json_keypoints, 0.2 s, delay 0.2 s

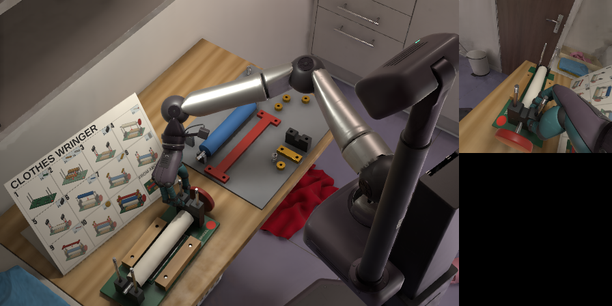R 445 311 100, -36 -11 -93, -31 95 1, 18, tips 15 30 124, 23 63 125, 6 64 125, -10 43 56, -22 41 51. Base. Camera -411 837 1534, 49 -39 -78, -62 -78 0
{"arm": {"points": [488.6, 324.9, 210.7, 451.3, 293.1, 99.5, 439.3, 329.3, 99.7], "thumb": [15.0, 30.2, 123.9], "index": [23.5, 63.2, 125.2], "middle": [6.3, 63.5, 124.8], "ring": [-10.0, 43.0, 55.9], "little": [-21.8, 41.4, 51.1]}, "base": [0.0, 0.0, 0.000]}

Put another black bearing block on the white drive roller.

{"arm": {"points": [488.7, 324.9, 207.9, 449.5, 299.5, 96.7, 441.7, 323.1, 96.8], "thumb": [16.0, 30.2, 123.9], "index": [23.5, 62.2, 125.2], "middle": [6.3, 62.5, 124.8], "ring": [-10.2, 43.3, 55.7], "little": [-21.2, 40.6, 51.3]}, "base": [-0.1, 0.0, 0.000]}
